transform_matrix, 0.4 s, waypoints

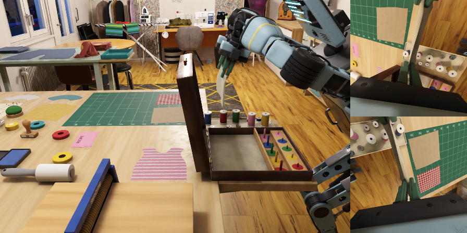R 584 -50 211, 35 -2 -94, 94 0 35, 7. L 579 83 210, 34 -1 -94, -94 0 -34, 6. Base. Camera 677 1215 523, 8 -91 -40, -100 -8 -3
right matrix: 0.002 0.938 0.346 0.584 1.000 0.003 -0.016 -0.050 -0.016 0.346 -0.938 0.211; gripper: 0.007
left matrix: -0.005 -0.941 0.338 0.579 -1.000 0.001 -0.012 0.083 0.011 -0.338 -0.941 0.210; gripper: 0.006
base: 0.000 0.000 0.000

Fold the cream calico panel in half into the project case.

left matrix: -0.004 -0.942 0.336 0.579 -1.000 0.001 -0.011 0.083 0.010 -0.336 -0.942 0.210
base: 0.007 0.070 0.001
